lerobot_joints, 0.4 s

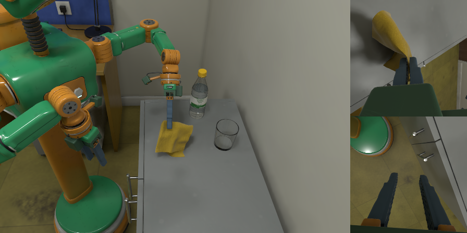R joints 94 30 -72 110 -81 100 -23, 328 -56 142, 3 14 -99, 97 24 6, 36. L joints 93 92 -93 124 103 -52 66, 368 210 105, 43 -47 -77, 48 -61 64, 3. Torso joints 726. Camera 761 -264 738, -45 57 -69, 76 65 5
{"right_j1.pos": 93.7, "right_j2.pos": 30.3, "right_j3.pos": -71.8, "right_j4.pos": 109.7, "right_j5.pos": -80.5, "right_j6.pos": 99.6, "right_j7.pos": -22.8, "right_grip.pos": 45, "left_j1.pos": 92.6, "left_j2.pos": 92.4, "left_j3.pos": -92.9, "left_j4.pos": 123.6, "left_j5.pos": 102.7, "left_j6.pos": -52.1, "left_j7.pos": 65.9, "left_grip.pos": 4, "t1.pos": 725.7}

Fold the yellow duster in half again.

{"right_j1.pos": 93.7, "right_j2.pos": 30.2, "right_j3.pos": -71.8, "right_j4.pos": 109.5, "right_j5.pos": -80.6, "right_j6.pos": 99.6, "right_j7.pos": -22.9, "right_grip.pos": 45, "left_j1.pos": 87.0, "left_j2.pos": 106.5, "left_j3.pos": -102.3, "left_j4.pos": 123.5, "left_j5.pos": 113.4, "left_j6.pos": -41.8, "left_j7.pos": 40.1, "left_grip.pos": 0, "t1.pos": 725.7}
